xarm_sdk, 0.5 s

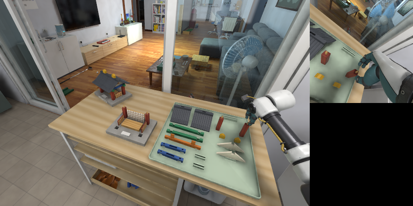R 470 -642 125, 0 0 -100, 79 -61 0, 33, tips 15 23 124, 24 71 125, 6 71 125, -10 40 66, -22 39 60. Base. Camera 92 -30 630, 77 -22 -60, -27 -96 0
arm.set_servo_cartesian([470.3, -642.4, 124.6, -180.0, 0.2, 52.5])
arm.set_gripper_position(291)
arm.move_thumb(14.6, 22.9, 124.4)
arm.move_index(24.0, 70.6, 125.3)
arm.move_middle(5.9, 71.1, 125.5)
arm.move_ring(-9.8, 40.0, 65.8)
arm.move_little(-21.5, 39.0, 59.6)
base.move(0.0, 0.0, 0.0)

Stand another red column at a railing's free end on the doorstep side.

arm.set_servo_cartesian([470.8, -642.3, 97.4, -179.9, 0.2, 52.5])
arm.set_gripper_position(226)
arm.move_thumb(14.6, 26.0, 124.4)
arm.move_index(24.0, 67.6, 125.3)
arm.move_middle(5.9, 67.5, 125.4)
arm.move_ring(-9.8, 40.0, 66.8)
arm.move_little(-20.5, 39.0, 59.6)
base.move(0.1, 0.1, 0.0)
